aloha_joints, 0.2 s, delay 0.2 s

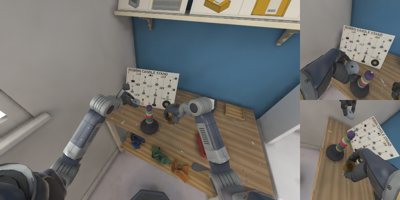R joints 18 31 -34 100 31 -89 -14, 499 -72 177, 0 0 -100, 74 67 0, 29, tips 15 24 124, 24 68 126, 7 68 125, -10 42 56, -22 42 51. L joints 47 37 -60 112 23 -76 72, 548 138 254, 31 -57 -76, -88 -48 0, 30, tips 16 -16 124, 15 -76 125, 6 -45 63, -10 -43 56, -22 -42 51. Torso joints 601. Base. Camera 115 9 706, 71 7 -70, 10 -100 0
[0.819, 0.643, -1.041, 1.960, 0.395, -1.318, 1.254, 0.31, 0.016, -0.016, 0.124, 0.015, -0.076, 0.125, 0.006, -0.045, 0.063, -0.010, -0.043, 0.056, -0.022, -0.042, 0.051, 0.312, 0.550, -0.597, 1.749, 0.548, -1.559, -0.250, 0.30, 0.015, 0.024, 0.124, 0.024, 0.068, 0.126, 0.007, 0.068, 0.125, -0.010, 0.042, 0.056, -0.022, 0.042, 0.051, 0.601, 0.000, 0.000, 0.000]

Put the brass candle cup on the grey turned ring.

[0.592, 0.772, -1.008, 1.948, 0.337, -1.434, 1.453, 0.16, 0.017, -0.028, 0.123, 0.016, -0.065, 0.123, 0.006, -0.045, 0.063, -0.010, -0.044, 0.056, -0.022, -0.042, 0.051, 0.338, 0.730, -0.533, 1.672, 0.807, -1.712, -0.449, 0.14, 0.016, 0.037, 0.121, 0.023, 0.061, 0.124, 0.007, 0.063, 0.124, -0.010, 0.042, 0.056, -0.021, 0.041, 0.051, 0.601, 0.000, 0.000, 0.000]
